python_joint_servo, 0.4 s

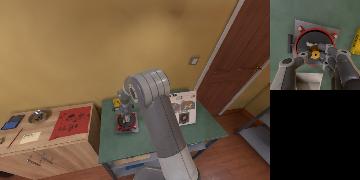R joints -39 36 -6 105 -6 43 -1, 516 312 94, 5 2 -100, 93 36 5, 24, tips 0 -22 175, 30 18 176, 0 25 178, -30 17 176. Torso joints 794. Base. Camera 22 168 851, 74 11 -66, 14 -99 0
arm.servo_j([-0.689, 0.632, -0.106, 1.825, -0.104, 0.742, -0.025])
arm.gripper.move(0.024)
arm.move_thumb(0.000, -0.022, 0.175)
arm.move_index(0.030, 0.018, 0.176)
arm.move_middle(0.000, 0.025, 0.178)
arm.move_ring(-0.030, 0.017, 0.176)
torso.move(0.794)
base.move(0.000, 0.000, 0.000)

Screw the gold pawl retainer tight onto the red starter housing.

arm.servo_j([-0.915, 0.687, -0.367, 1.789, 0.067, 0.812, 0.754])
arm.gripper.move(0.009)
arm.move_thumb(0.000, -0.016, 0.173)
arm.move_middle(0.000, 0.014, 0.175)
arm.move_ring(-0.030, 0.018, 0.176)
